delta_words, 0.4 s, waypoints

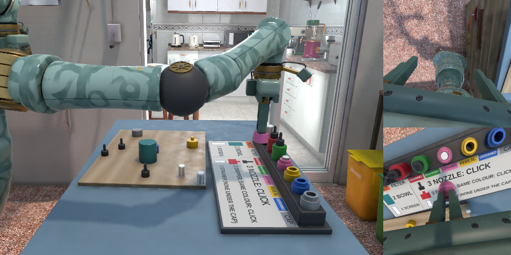R 175 233 771, -2 100 2, -7 2 -100, 8. L -566 154 1059, 0 100 0, 95 0 -32, 110. Base. Camera 384, 0 30 96, 100 -1 0

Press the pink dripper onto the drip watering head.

R right 59 down 15 near 12 tipright 1 close 8 L right 0 B500500500
